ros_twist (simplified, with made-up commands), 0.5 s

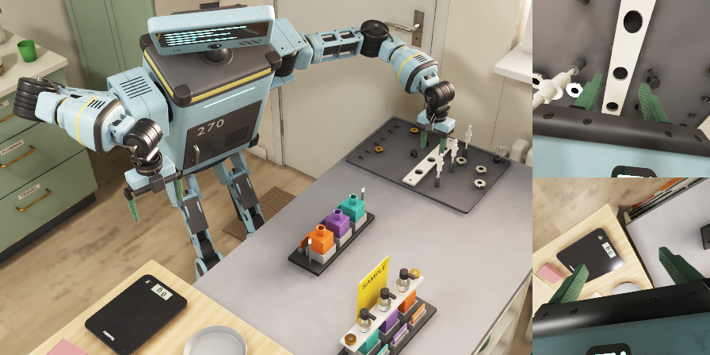R 403 -362 324, 0 0 -100, 0 100 0, 110. L 414 602 70, 0 0 -100, -96 -27 0, 56. Base. Camera 1574 -738 1362, -67 40 -63, 55 83 -6

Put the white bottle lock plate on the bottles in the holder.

right_twist: {linear: {x: 0.000, y: 0.000, z: 0.000}, angular: {x: 0.00, y: 0.00, z: 0.00}}
right_gripper: {position: 0.110}
left_twist: {linear: {x: 0.001, y: 0.006, z: -0.006}, angular: {x: 0.00, y: 0.00, z: 0.00}}
left_gripper: {position: 0.056}
cmd_vel: {linear: {x: 0.000, y: 0.000}, angular: {z: 0.000}}
